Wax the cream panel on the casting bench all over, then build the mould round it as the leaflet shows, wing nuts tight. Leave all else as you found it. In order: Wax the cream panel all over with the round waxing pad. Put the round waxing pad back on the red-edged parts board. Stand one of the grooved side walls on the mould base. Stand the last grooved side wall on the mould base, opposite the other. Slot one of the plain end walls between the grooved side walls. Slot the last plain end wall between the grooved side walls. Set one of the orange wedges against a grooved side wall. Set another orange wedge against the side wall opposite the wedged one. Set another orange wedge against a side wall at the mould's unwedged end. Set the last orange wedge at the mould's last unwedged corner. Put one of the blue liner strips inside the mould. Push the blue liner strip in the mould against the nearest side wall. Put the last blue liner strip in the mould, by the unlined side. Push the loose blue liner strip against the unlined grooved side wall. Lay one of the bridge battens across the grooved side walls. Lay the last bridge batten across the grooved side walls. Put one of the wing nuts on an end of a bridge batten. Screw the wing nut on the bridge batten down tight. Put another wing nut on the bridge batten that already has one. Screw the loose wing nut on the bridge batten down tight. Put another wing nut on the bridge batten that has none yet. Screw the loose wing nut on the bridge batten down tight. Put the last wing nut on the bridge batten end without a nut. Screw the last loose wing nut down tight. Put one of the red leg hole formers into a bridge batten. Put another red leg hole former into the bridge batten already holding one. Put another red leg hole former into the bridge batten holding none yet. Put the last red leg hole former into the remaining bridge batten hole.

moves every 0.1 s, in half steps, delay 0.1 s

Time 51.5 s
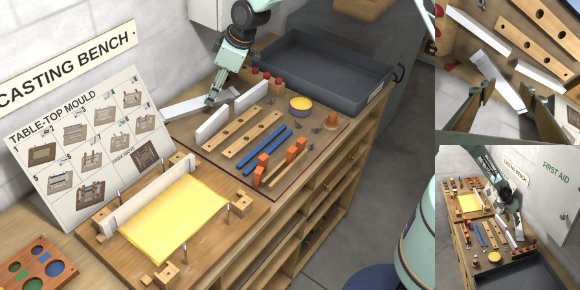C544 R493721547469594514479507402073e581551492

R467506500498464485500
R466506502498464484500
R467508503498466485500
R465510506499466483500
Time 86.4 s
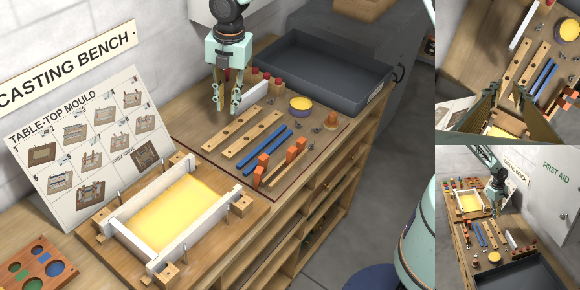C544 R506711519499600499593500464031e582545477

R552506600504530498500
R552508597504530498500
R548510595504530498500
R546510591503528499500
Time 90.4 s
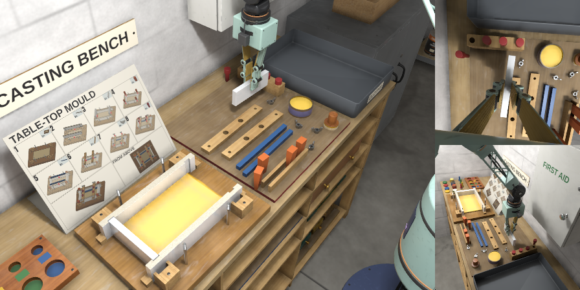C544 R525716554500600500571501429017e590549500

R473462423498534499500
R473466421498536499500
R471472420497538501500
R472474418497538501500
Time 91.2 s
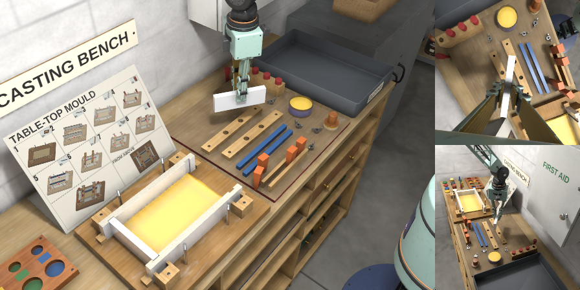C544 R514704522500600501526501403017e590540478

R472488418497538501500
R472488418497538501500
R472490418497538501500
R471492420497538501500
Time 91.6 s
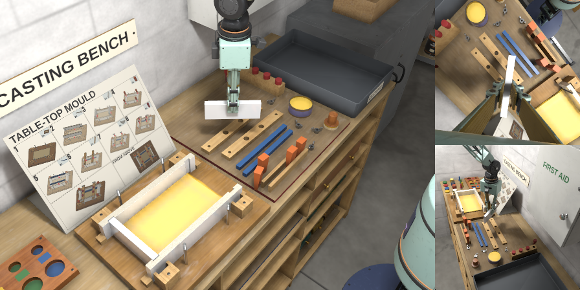C544 R508701505500600502499502400017e588538469

R472494418496538502500
R472494418496536502500
R472496418497536501500
R470498417497538501500
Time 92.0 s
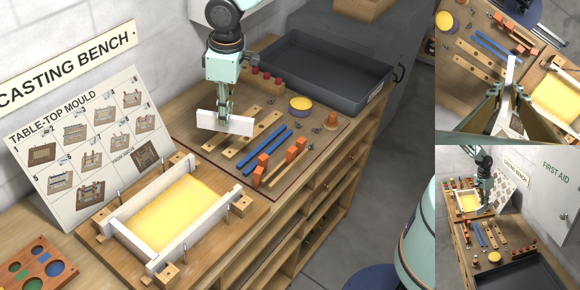C544 R502700488500600501472501404017e587537460

R470500417497538501500
R471502420497536501500
R473504423497536501500
R475508427496532502500
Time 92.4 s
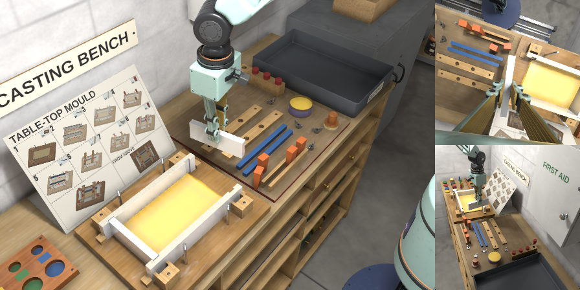C544 R496700471501600502448502415017e583538452

R480508439496524502500
R484510451496516502500
R486516463497508501500
R487524468
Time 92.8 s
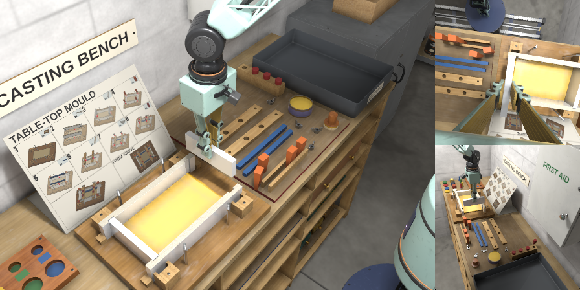C544 R492702459500600501434501425017e580539446

R491530480
R497530491
R500520500
R502512501
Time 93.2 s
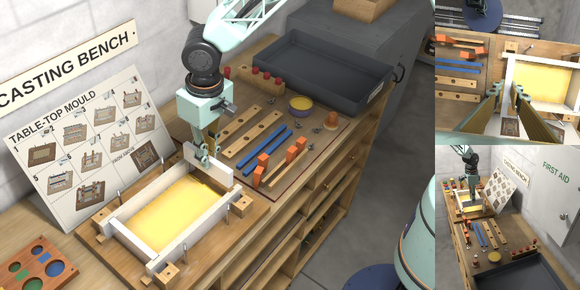C544 R491708456500600500434500425017e576542444

hold
hold
hold
R500506500
R500514500
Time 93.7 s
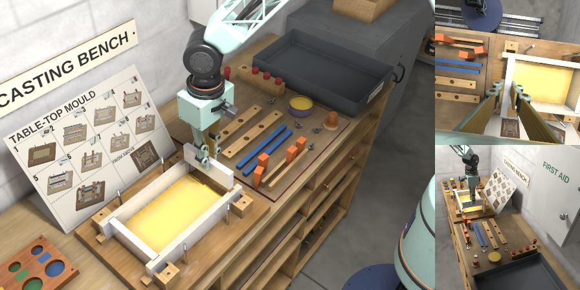C544 R491709456500600500434500425017e575542444

R500522500
R500526500
R500538500
R500548500
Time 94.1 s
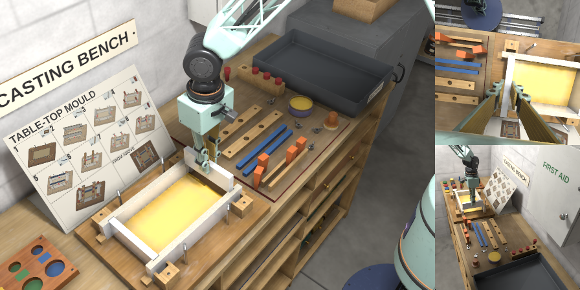C544 R491713456500600500434500425017e572544445

R500552500
R500548500
R500534500
R500522500
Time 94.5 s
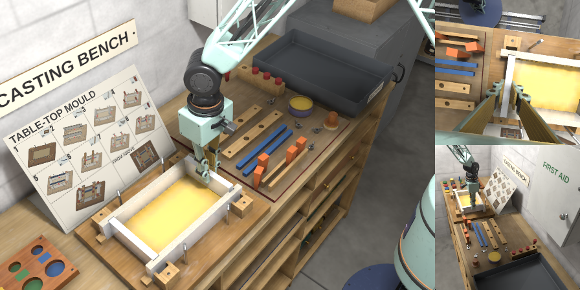C544 R491723456500600500434500425017e566549445

R500510500
hold
hold
hold
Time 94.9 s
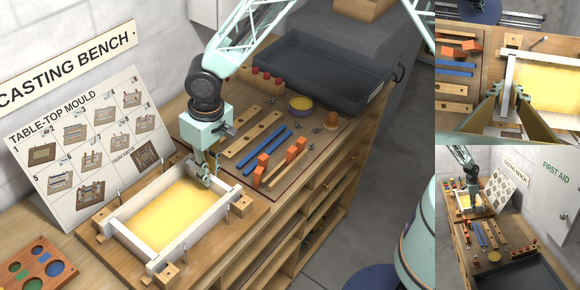C544 R491726456500600500434500425017e565550446

R501502498499500502511
hold
hold
hold
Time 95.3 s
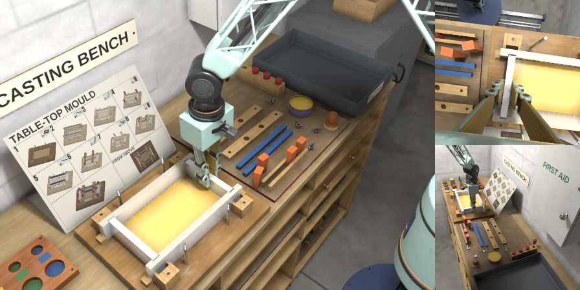C544 R491726456500600500434500425026e565550446

R499494502
R499484502
R500468500
R503450499
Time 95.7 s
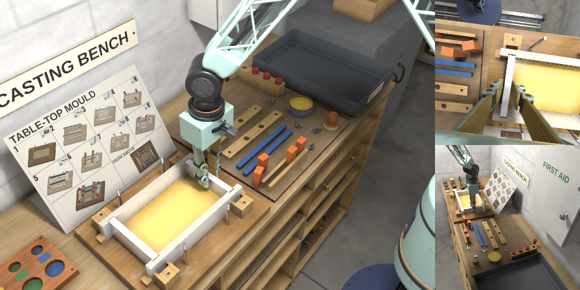C544 R491725456499600500434499425028e566549446

R516442508500500500515
R536446518500502500500
R560456532499504497500
R577466540499506497500
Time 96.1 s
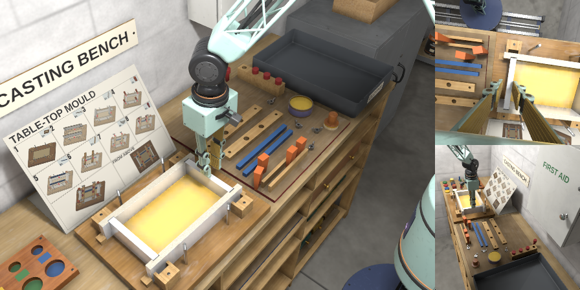C544 R494715457499600500434499425034e574543446

R591476547501508498500
R597486548501508498500
R596494550501508498500
R592504549500508496500
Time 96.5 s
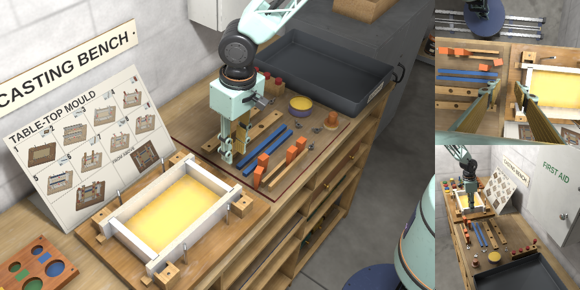C544 R512709466498600500430499428043e588535450

R580512542500506496500
R562520530500504496500
R539526520
R518530509
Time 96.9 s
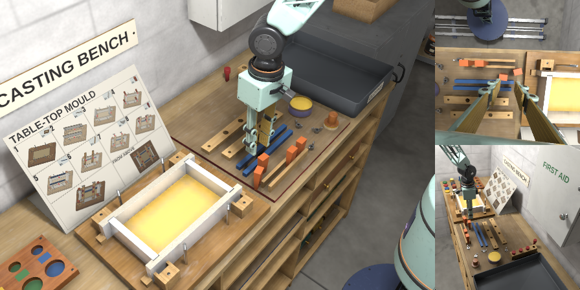C544 R528711475498600499427498431043e596531454

R505526503
R500518500
R500508500
R500504500
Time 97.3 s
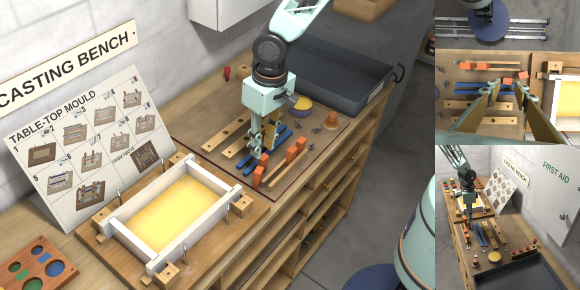C544 R530716476500600499427499432043e593533456

hold
hold
hold
R499508502
R499516502
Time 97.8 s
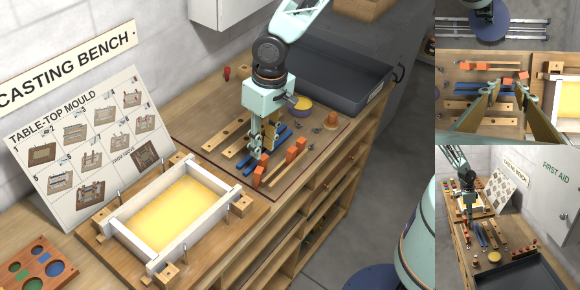C544 R530717476500600500427500432043e592533456

R499526502
R500530500
R500528500
R500518500
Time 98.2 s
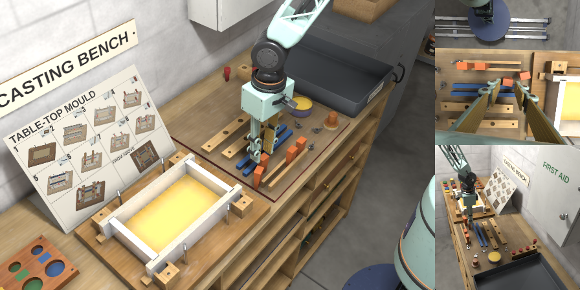C544 R530721476500600499427500432043e588536457

R500508500
hold
hold
R501500498502500501480
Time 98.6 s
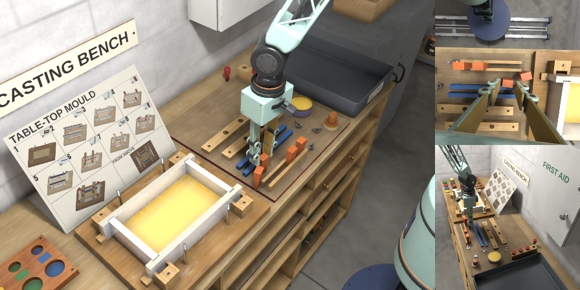C544 R530724476500600500427500432043e586537458

hold
hold
hold
hold
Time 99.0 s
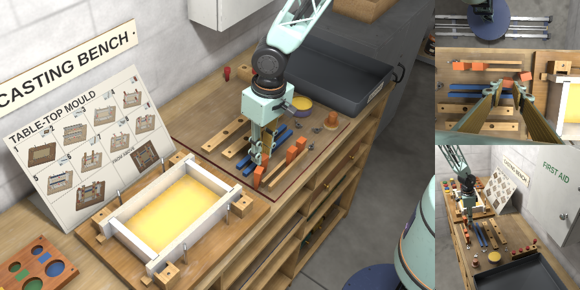C544 R530724476499600500427500432029e586537458

hold
R500498500
R500488500
R497474501
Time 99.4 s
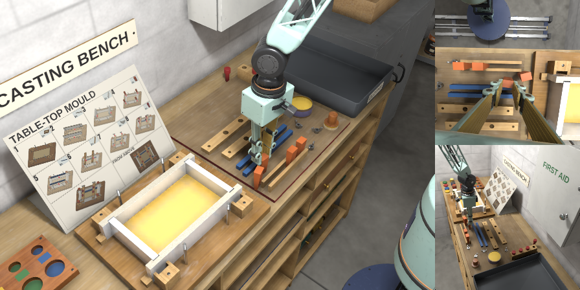C544 R530724476500600500427500432028e587537458

R488452500
R475432498
R449426494499500497500
R427432489
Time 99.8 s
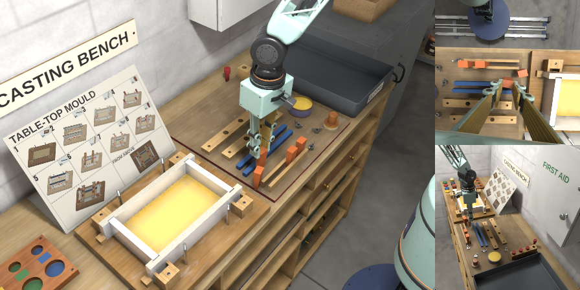C544 R528715476499600500427500432028e592533455

R408442484498498496500
R402450482
R397458479497498501500
R397464475497498501500
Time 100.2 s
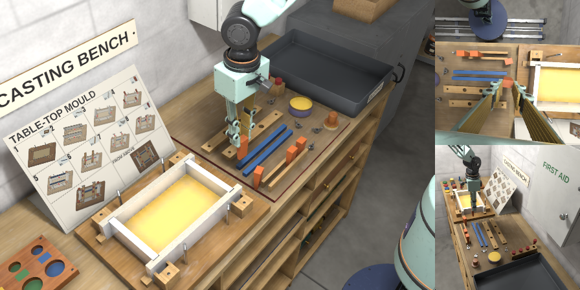C544 R511702473502600500428502431028e590534452

R395470471497496501500
R396474466
R395478464498496503500
R397480460
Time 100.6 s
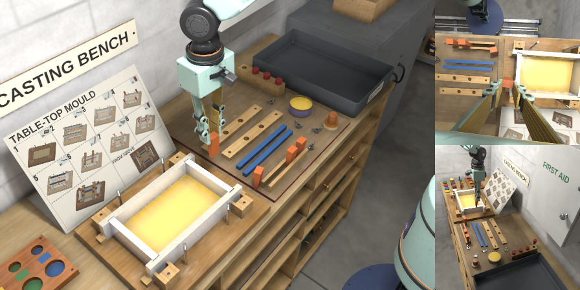C544 R490695467504600499429502430028e580540450

R397482457496498502500
R400486452497498501500
R399490450497496501500
R400494445
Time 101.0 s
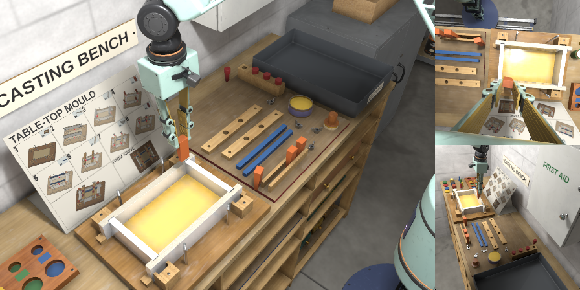C544 R470690459505600498430502428028e568548446

R402498442498498503500
R406500440496498502500
R408504436496496502500
R410508433
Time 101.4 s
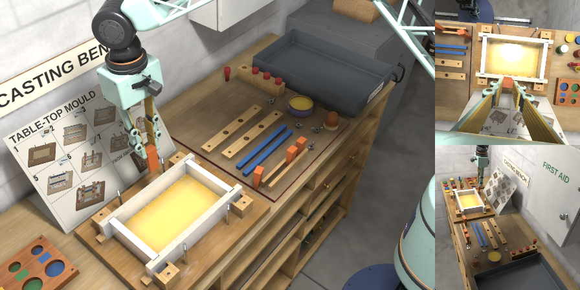C544 R450689448506600497432502427028e554559441

R413516428498498503500
R413522428498498503500
R419536429496498502500
R430548436
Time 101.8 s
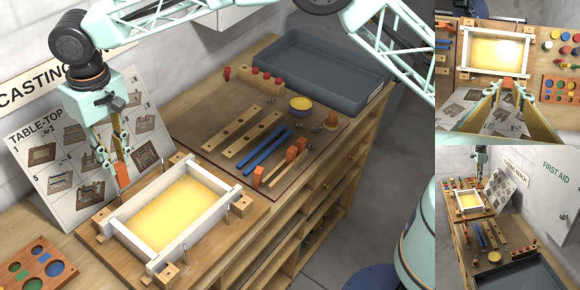C544 R433691434507600496433501426028e541574434

R452556453498498503500
R471556472
R489548488
R496538495
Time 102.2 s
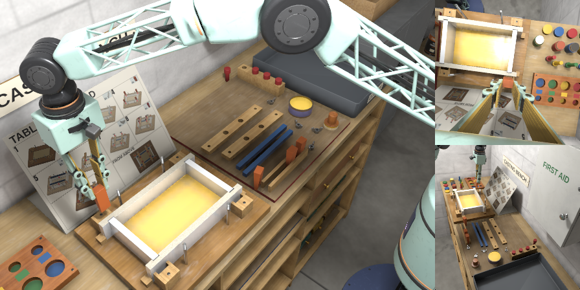C544 R422701424507600496434501425028e531588429

R501524498
R500512500
R500508500
hold
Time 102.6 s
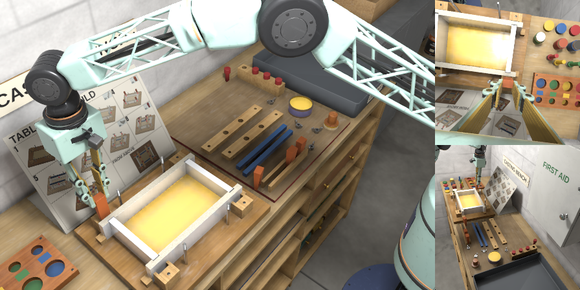C544 R422706423506600495434500425028e530589429

R500500500
hold
hold
hold
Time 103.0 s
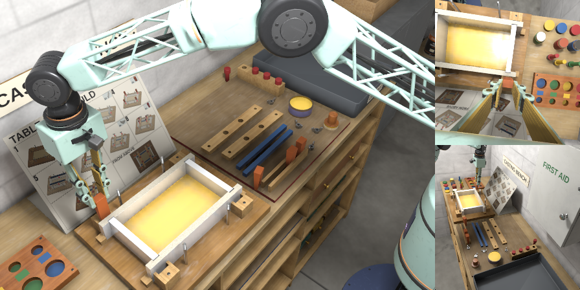C544 R422707423506600495434500425028e530589429

R501508498
R503516499
R501526498502500501500
R501530498
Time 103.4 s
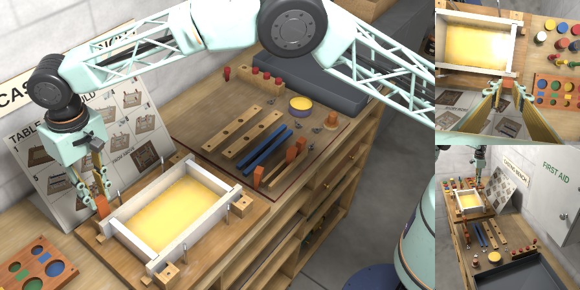C544 R422709423506600495434500425028e530589429

R502536497
R504550498
R504556498
R504554498
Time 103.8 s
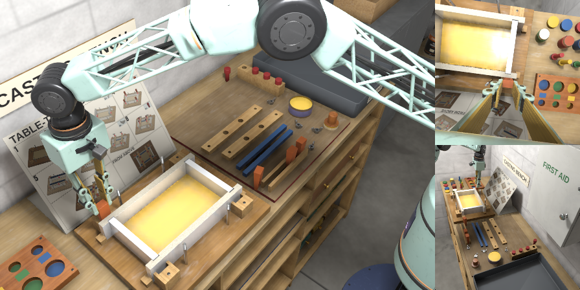C544 R422714423505600496434500425028e529590429

R501548498
R500542500
R499532502
hold
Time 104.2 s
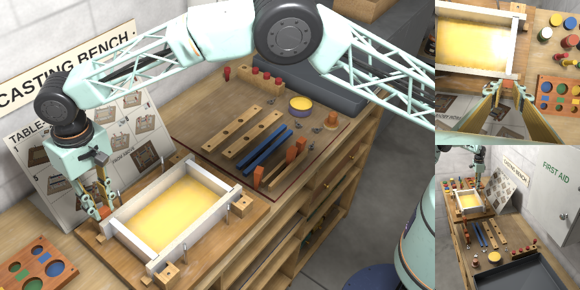C544 R423718422506600495434500425028e528592429

hold
R500522500
R499514502
R499504502
R499496502500500500511
hold
